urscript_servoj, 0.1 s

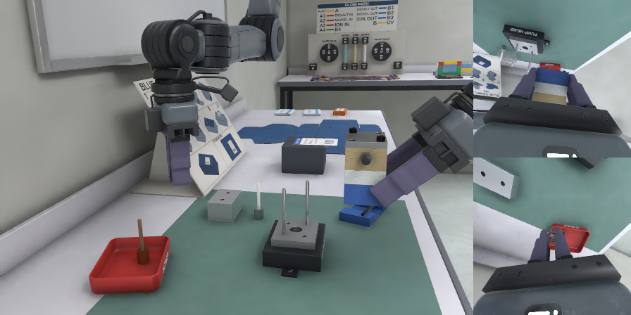R joints 16 2 1 78 20 -94 28, 521 -295 133, 1 -1 -100, 75 66 0, 16. L joints 43 13 -42 46 -64 -4 5, 564 21 160, 6 -74 -67, 100 9 0, 60. Torso joints 621. Camera 1101 21 340, -90 -33 -27, -34 94 -4
servoj([0.2754, 0.0359, 0.0120, 1.3663, 0.3432, -1.6382, 0.4868]) # right
rq_move(213) # right
servoj([0.7480, 0.2350, -0.7393, 0.8027, -1.1237, -0.0642, 0.0800]) # left
rq_move(93) # left
set_torso([0.621])

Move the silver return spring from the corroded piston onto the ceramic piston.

servoj([0.1373, 0.0387, -0.0593, 1.5354, 0.3817, -1.6754, 0.5250]) # right
rq_move(232) # right
servoj([0.7477, 0.2364, -0.7367, 0.8035, -1.1243, -0.0588, 0.0784]) # left
rq_move(120) # left
